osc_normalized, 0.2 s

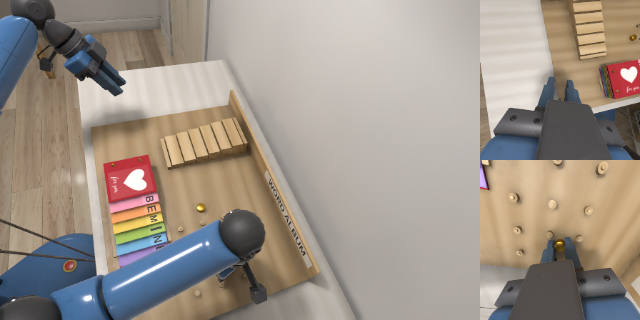R 563 -156 22, 0 0 -100, 94 34 0, 21. L 414 342 144, 54 -20 -82, -34 -94 0, 24. Base. Camera 444 -284 692, 30 49 -82, 93 -34 14

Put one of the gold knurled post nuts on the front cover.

[-0.034, 0.070, 0.135, -0.001, -0.013, 0.111, 1.00, 0.000, 0.000, 0.000, 0.000, 0.000, 0.000, 0.49, 0.000, 0.000, 0.000]
